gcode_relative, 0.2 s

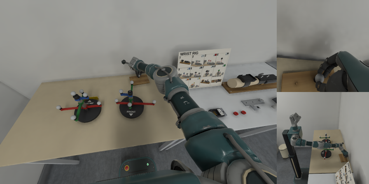R 778 -106 43, 1 0 -100, 85 -53 1, 16, tips 15 31 124, 24 62 125, 5 61 125, -10 42 56, -22 42 51. Base. Head -8 52. Camera 130 -13 632, 61 -8 -79, -14 -99 0

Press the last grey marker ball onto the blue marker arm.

G91 G1 X0.0 Y0.0 Z0.0 A0.0 B0.0 C0.0 S0.6
M100 (thumb) 0.0 2.8 -1.1
M100 (index) 0.0 -2.0 -0.2
M100 (middle) 0.2 -1.2 -0.2
